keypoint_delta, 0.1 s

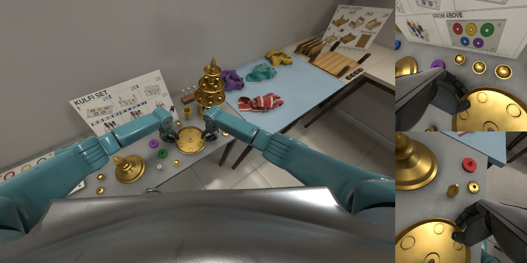R 43 659 360, -56 83 -2, 83 56 4, 15, tips 15 32 124, 24 63 125, 6 62 125. L -127 659 353, 55 83 2, 83 -55 3, 15, tips 15 -32 124, 24 -62 125, 6 -62 125. Base. Head -3 59. Camera 681, 0 85 52, 100 0 0

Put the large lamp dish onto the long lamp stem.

R489503499494495500501501500t500500501i500500500m500502501 L511504500506495500499501500t500500500i500500500m500499500 B500500500
